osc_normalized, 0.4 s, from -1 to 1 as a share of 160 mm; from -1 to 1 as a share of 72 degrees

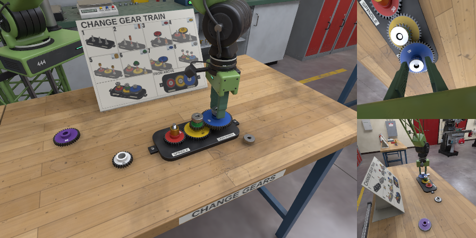R 917 -50 918, 0 0 -100, -64 77 0, 40. Base. Camera 1048 -540 1279, -37 70 -61, 89 45 -2

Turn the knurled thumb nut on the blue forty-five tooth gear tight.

[0.000, 0.000, 0.000, -0.001, 0.000, 0.474, 0.23, 0.000, 0.000, 0.000]
